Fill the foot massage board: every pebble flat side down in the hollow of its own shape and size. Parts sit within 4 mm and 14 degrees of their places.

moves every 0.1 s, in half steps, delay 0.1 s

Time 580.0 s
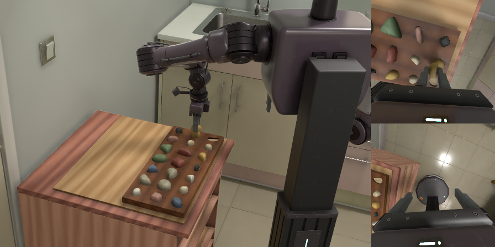C530 R610734686500600500600500510110e661711617 L529759685500600501516499599023e485663630

L576506490499480498500
L551510494500484500500
L528512497500490500500
L512508496500496500500
hold
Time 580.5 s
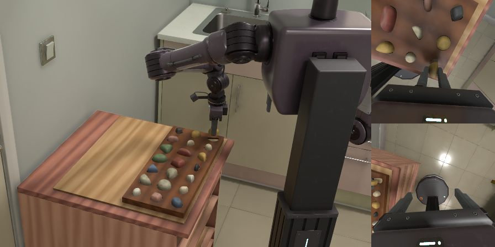C530 R610734686500600500600500510110e661711617 L544761684500600500502500600023e492670636

L502500499
hold
L502500499
L502510499
L500522500
L499524498
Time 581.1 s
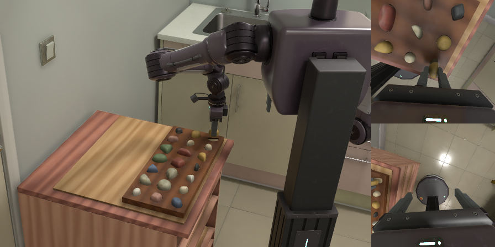C530 R610734686500600500600500510110e661711617 L544763684500600500502500600023e492671636

L502520499
L502514499
L503508498500500500510
L503504498500500500508
hold
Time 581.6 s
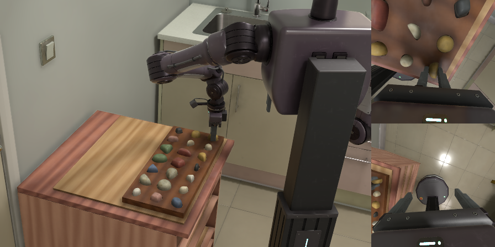C530 R609734686500600500600500510110e661711617 L544768684500600500502500600023e493673636

hold
hold
hold
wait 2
L502482499
L502462499e492482506
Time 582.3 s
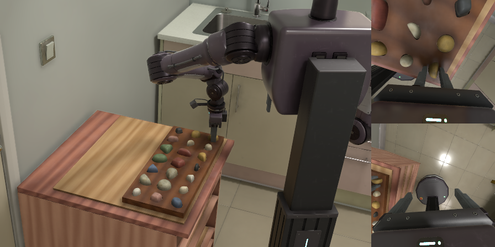C530 R610734686500600500600500510110e661711617 L544768684500600500502500600031e493673636

L503442498
L506426495501500502540e488466514
L514410495500500500540e485448524
L518402494498500501540e486436531
L526400491498500501540e495434536
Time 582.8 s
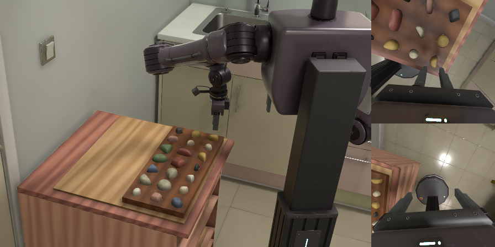C530 R609734686500600500600500510110e661711617 L545749683500600501502499600031e489660640

L529406488498500501540e500434536
L529422488498500501540e503438533
L527442489500500500540e506448528
L520462493500500500540e505460519
L512478496e505476514
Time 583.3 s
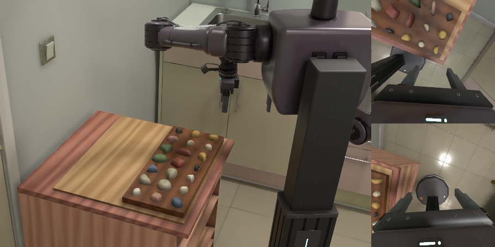C530 R610734686500600500600500510110e661711617 L552729681500600501502499600071e489647647

L508490497
hold
hold
hold
hold
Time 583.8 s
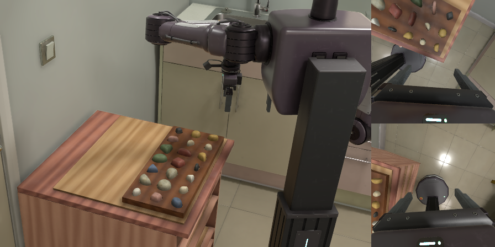C530 R609734686500600500600500510110e660711617 L553726680500600500502500600110e490644648

hold
hold
hold
hold
hold
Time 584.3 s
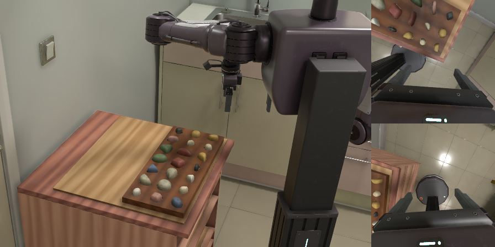C530 R609734686500600500600500510110e660711617 L553726680500600500502500600110e490644648

done
